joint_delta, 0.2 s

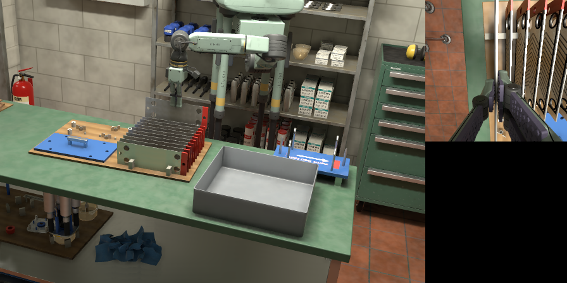R joints -2 114 87 98 66 89 -164, 546 -390 171, 0 -1 -100, 92 -38 1, 3. Torso joints 602. Base. Camera 2414 -536 870, -90 14 -42, 13 99 7

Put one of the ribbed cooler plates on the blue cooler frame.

R504488447487519556588497 B500500500
